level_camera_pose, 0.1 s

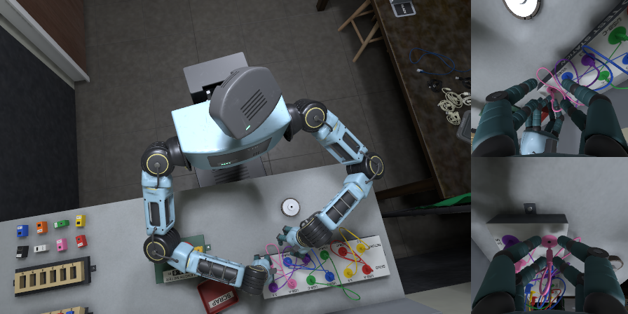R 119 1120 -140, 27 96 4, -17 1 98, 23, tips 18 -19 131, 19 19 131, -19 11 130, -19 -11 130. L 198 1044 -52, -17 97 -20, 76 0 -65, 35, tips 19 25 131, 19 -26 131, -19 -26 131, -19 26 131. Base. Camera 1209, 0 97 25, 100 0 0
R530780215527596504483501598023t500500500i500500500m500500500r500500500 L549761237483597480576500435035t500500500i500500500m500500500r500500500 B500500500

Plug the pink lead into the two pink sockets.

R530781215526596505483500598022m500484492r500515492 L549761237483597481576500435035m500499500
